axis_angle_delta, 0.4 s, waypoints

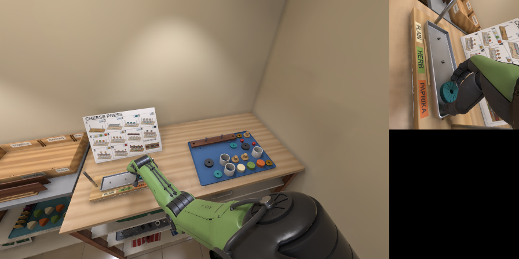R 663 -87 915, 12 -21 -97, 88 48 0, 54, tips 15 12 124, 24 81 125, 6 81 125, -10 40 65. Base. Head -38 41. Camera 117 -52 1644, 59 -46 -66, -61 -79 0

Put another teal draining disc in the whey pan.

position: -2.4 -1.0 4.8; rotation: -0.57 -0.48 0.67 6.2; gripper: 5.4; thumb: 0.0 0.1 0.0; index: 0.0 0.0 0.0; middle: 0.0 0.0 0.0; ring: 0.0 0.0 0.1
base: 0.0 0.0 0.0
head: 0.1 0.1
